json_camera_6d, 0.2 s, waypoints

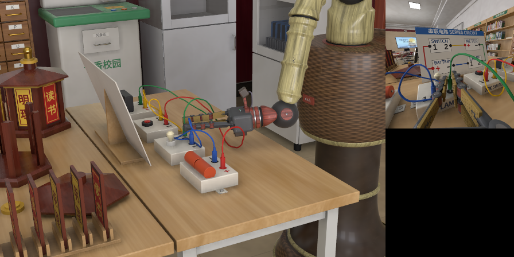R -9 -9 1617, -99 12 -1, -5 -35 94, 12. Camera 1407, -3 -94 -35
{"arm": {"position": [-0.009, -0.009, 1.617], "rotation": [-0.107, -0.930, -0.351, -0.050, -0.348, 0.936], "gripper": 0.012}}

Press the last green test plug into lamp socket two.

{"arm": {"position": [-0.008, -0.004, 1.620], "rotation": [-0.108, -0.933, -0.343, -0.050, -0.340, 0.939], "gripper": 0.000}}
